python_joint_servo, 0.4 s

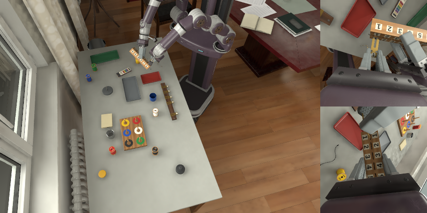R joints 23 -8 52 106 84 25 -31, 443 -251 188, 55 22 -81, 76 28 59, 49. L joints -32 44 1 84 -142 -55 2, 415 -162 196, -24 -44 -86, -4 -89 46, 19. Torso joints 714. Base. Camera 1318 541 1373, -43 -31 -85, -58 81 0
right.servo_j([0.402, -0.137, 0.904, 1.845, 1.472, 0.431, -0.540])
right.gripper.move(0.049)
left.servo_j([-0.553, 0.773, 0.026, 1.469, -2.480, -0.958, 0.038])
left.gripper.move(0.019)
torso.move(0.714)
base.move(0.000, 0.000, 0.000)

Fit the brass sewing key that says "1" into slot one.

right.servo_j([0.403, -0.140, 0.905, 1.846, 1.473, 0.432, -0.542])
right.gripper.move(0.039)
left.servo_j([-0.556, 0.789, 0.024, 1.452, -2.489, -0.953, 0.046])
left.gripper.move(0.000)
